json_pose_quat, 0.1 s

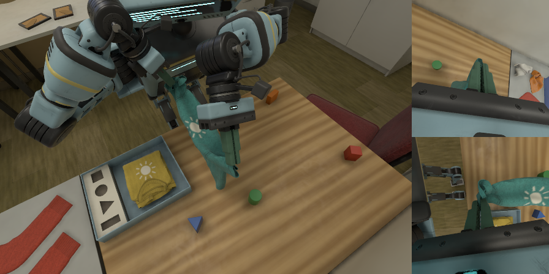R 360 -150 1077, 1 39 -92, 99 11 5, 4. L 656 -142 1071, 66 -28 -70, -4 -94 33, 3. Base. Camera 813 -275 1456, -51 24 -83, 52 85 -6
{"right": {"position": [0.360, -0.150, 1.077], "rotation": [0.127, -0.651, -0.733, -0.149], "gripper": 0.004}, "left": {"position": [0.656, -0.142, 1.071], "rotation": [0.166, 0.920, 0.042, 0.352], "gripper": 0.003}, "base": [0.000, 0.000, 0.000]}

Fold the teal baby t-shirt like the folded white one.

{"right": {"position": [0.360, -0.149, 1.077], "gripper": 0.007}, "left": {"position": [0.656, -0.140, 1.071], "gripper": 0.000}, "base": [0.000, -0.012, -0.001]}
